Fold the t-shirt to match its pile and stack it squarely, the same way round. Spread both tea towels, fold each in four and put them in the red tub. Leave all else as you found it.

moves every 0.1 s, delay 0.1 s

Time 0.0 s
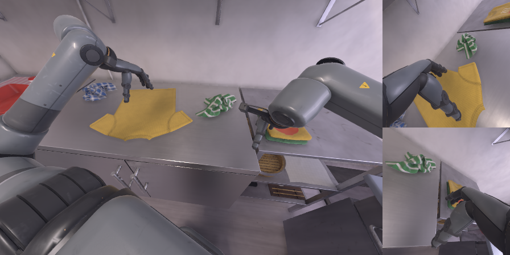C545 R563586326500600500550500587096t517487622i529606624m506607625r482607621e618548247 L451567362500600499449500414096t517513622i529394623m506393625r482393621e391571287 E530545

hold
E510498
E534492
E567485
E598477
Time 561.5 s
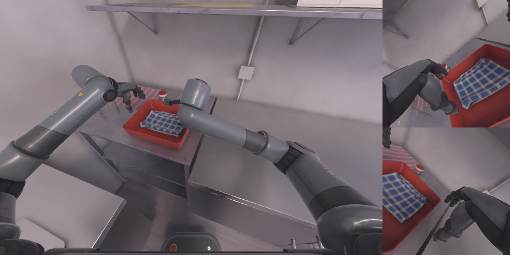C546 R507592361501598517508483598084t516496624i528597625m506597625r483597621e579587300 L437591378505599516468517407083t517503624i528403625m506403625r483403621e388578272 E500546

R540492480502497499500i500503500 L498489486502496499500t500503500i500498500m500497500r500497500e491495486
R540493481502497499500t500495499i500504500m500506500r500505500 L497490486502496499500t500505499i500495499m500494500r499494500
R539495482502497500500m500503500 L497492486502497499500m500497500r500497500
R537497482502497500500t500496499i500504499m500504500r500504499e535500469 L497494487502497499500t500504499i500496499m500495500r500495500
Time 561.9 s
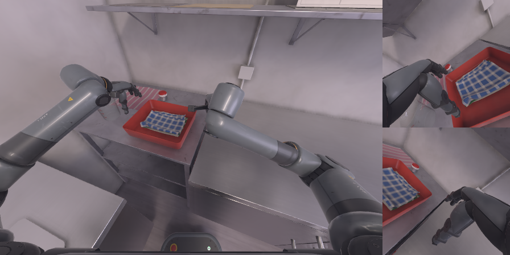C546 R524588353500598521504479598095t517491623i529602625m506603625r482602622e596589290 L436586372505598520474521406093t517508623i529398625m506398625r482398621e384576266 E500546

R534498483502498499500t500499500i500501500m500501500r500501499e532498469 L498495488502497500500t500501500i500499500m500499500r500499500
R531499485502498499500t500497499i500503499m500503500r500503500 L498497489502498500500t500503499i500498499m500496500r500497500
R526499487 L498498491
R515500492r500502500 L499499494501499499500i500498499
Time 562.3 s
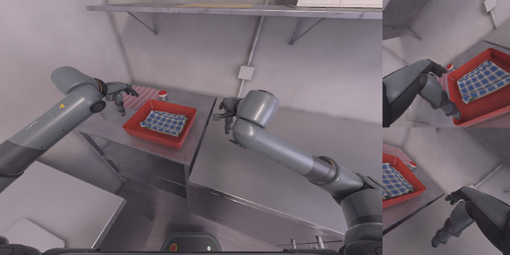C546 R539587346500597525500475597096t517488622i529605624m506605625r482606621e610589275 L435584367505597524478524406096t517511622i529397624m506394625r482394621e382576261 E500546

R504500498500500500500 L500500498500499500500
hold
hold
hold
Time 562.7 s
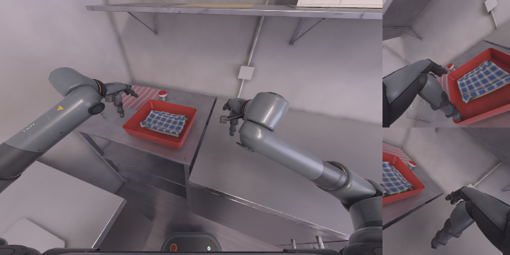C546 R541587345500597525500475597096t517487622i529606623m506606625r482607621e613589271 L435584366505597524478525406096t517513622i529398625m506393625r482393621e382576259 E500546

hold
hold
hold
hold
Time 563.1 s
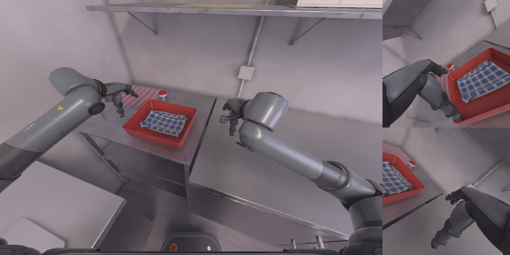C546 R541587345500597525500475597096t517487622i529606623m506606625r482607621e613589271 L435584366505597524478525406096t517513622i529398625m506393625r482393621e382576259 E500546

hold
hold
hold
hold
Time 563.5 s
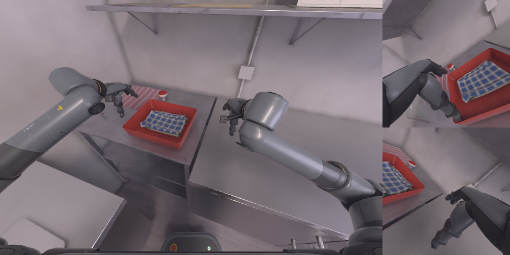C546 R541587345500597525500475597096t517487622i529606623m506606625r482607621e613589271 L435584366505597524478525406096t517513622i529398625m506393625r482393621e382576259 E500546

hold
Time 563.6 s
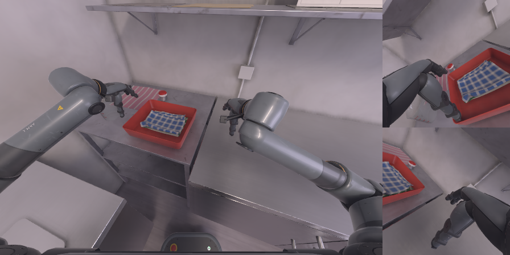C546 R541587345500597525500475597096t517487622i529606623m506606625r482607621e613589271 L435584366505597524478525406096t517513622i529398625m506393625r482393621e382576259 E500546

hold
hold
hold
hold
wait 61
done
